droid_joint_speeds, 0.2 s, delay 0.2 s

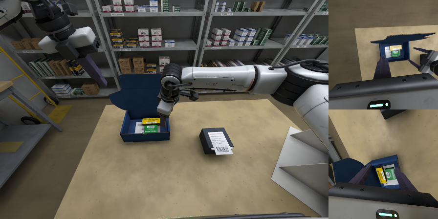R joints 92 20 -96 95 -101 80 12, 505 -38 140, 23 2 -97, -88 43 -20, 86. L joints 100 43 -73 88 -85 100 -129, 531 210 329, 18 -15 -97, 5 -99 16, 0. Torso joints 387. Base. Camera 151 -5 558, 70 -4 -72, -6 -100 0

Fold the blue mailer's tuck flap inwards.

[0.06, 0.35, -0.05, 0.24, 0.04, -0.09, -1.42, 0.32, 0.10, -0.63, -0.06, -0.87, -0.12, -0.02, -0.40, 1.00, 0.000, 0.000, 0.000, 0.00]
